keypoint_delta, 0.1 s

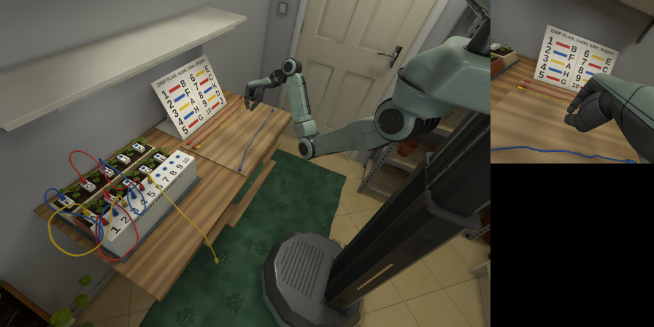R 78 629 992, -20 96 -22, -79 -3 61, 0, tips 20 45 148, 22 68 150, 8 52 90, -13 48 80. Base. Camera 1613, 6 72 69, 100 -9 0

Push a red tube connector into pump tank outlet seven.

R509509536517508526517507526t500500500i500500500m500500500r500500500 B500500500
